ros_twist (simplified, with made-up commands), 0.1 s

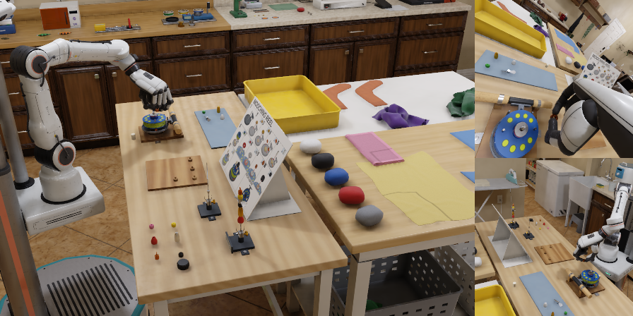R 513 81 134, 1 -1 -100, 69 -72 1, 2, tips 24 50 154, 26 83 156, 9 63 89, -14 60 80, -31 59 73. Base. Camera -246 -1810 999, 46 75 -48, 85 -53 -2

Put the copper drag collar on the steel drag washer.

twist: {linear: {x: 0.020, y: 0.168, z: 0.016}, angular: {x: -0.02, y: -0.02, z: -0.05}}
gripper: {position: 0.000}
thumb: {thumb_x: 0.000, thumb_y: 0.000, thumb_z: 0.000}
index: {index_x: 0.000, index_y: 0.000, index_z: 0.000}
middle: {middle_x: 0.000, middle_y: 0.000, middle_z: 0.000}
ring: {ring_x: 0.000, ring_y: 0.000, ring_z: 0.000}
little: {little_x: 0.000, little_y: 0.000, little_z: 0.000}
cmd_vel: {linear: {x: 0.000, y: 0.000}, angular: {z: 0.00}}
